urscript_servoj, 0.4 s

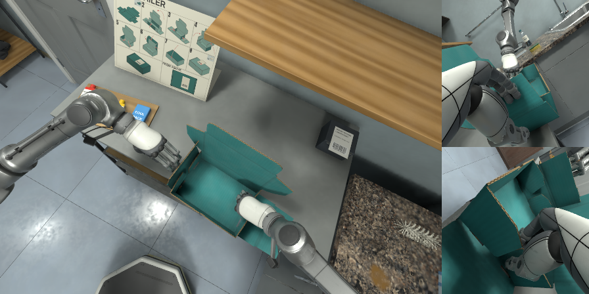R joints 79 76 -116 106 -23 4 68, 605 -266 30, 42 -7 -90, 17 98 0, 0, tips 17 42 134, 24 57 135, 6 54 134, -11 53 129. L joints 49 33 -30 92 105 -75 -51, 620 29 114, -8 -42 -91, 16 89 -42, 50, tips 13 -18 134, 25 -84 136, 7 -85 136, -11 -84 132. Torso joints 771. Base. Camera 452 -132 738, 41 2 -91, 31 -94 12
servoj([1.3740, 1.3202, -2.0181, 1.8494, -0.4054, 0.0687, 1.1856]) # right
rq_move(255) # right
set_thumb([0.017, 0.042, 0.134]) # right
set_index([0.024, 0.057, 0.135]) # right
set_middle([0.006, 0.054, 0.134]) # right
set_ring([-0.011, 0.053, 0.129]) # right
servoj([0.8524, 0.5815, -0.5219, 1.6092, 1.8384, -1.3104, -0.8899]) # left
rq_move(131) # left
set_thumb([0.013, -0.018, 0.134]) # left
set_index([0.025, -0.084, 0.136]) # left
set_middle([0.007, -0.085, 0.136]) # left
set_ring([-0.011, -0.084, 0.132]) # left
set_torso([0.771])
set_base([0.000, 0.000, 0.0000])

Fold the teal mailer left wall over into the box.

servoj([1.3655, 1.3137, -2.0130, 1.8406, -0.4029, 0.0769, 1.1824]) # right
set_thumb([0.018, 0.074, 0.119]) # right
set_index([0.020, 0.036, 0.124]) # right
set_middle([0.006, 0.048, 0.132]) # right
set_ring([-0.011, 0.052, 0.129]) # right
servoj([0.8918, 0.5265, -0.6326, 1.6401, 1.6936, -1.2668, -0.7903]) # left
set_middle([0.006, -0.085, 0.136]) # left
set_ring([-0.011, -0.085, 0.132]) # left
set_base([0.000, 0.000, 0.0002])
